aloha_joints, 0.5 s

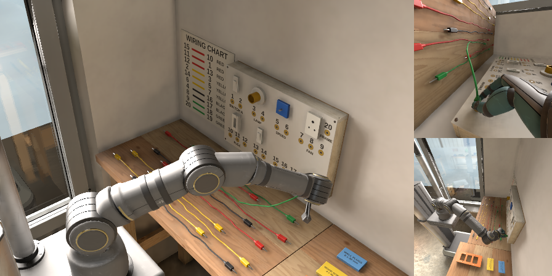R joints 25 61 2 58 -117 -61 14, 664 -112 131, 71 2 -71, -3 100 0, 1, tips 17 31 104, 14 51 106, 6 38 52. Torso joints 575. Base. Camera -184 -690 993, 52 64 -57, 78 -63 0
[0.442, 1.068, 0.026, 1.006, -2.042, -1.059, 0.251, 0.01, 0.017, 0.031, 0.104, 0.014, 0.051, 0.106, 0.006, 0.038, 0.052, 0.575, 0.000, 0.000, 0.000]

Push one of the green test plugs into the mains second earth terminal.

[0.452, 1.004, 0.033, 1.105, -2.023, -1.041, 0.216, 0.12, 0.015, 0.024, 0.104, 0.012, 0.056, 0.106, 0.006, 0.037, 0.056, 0.575, 0.000, 0.000, 0.000]
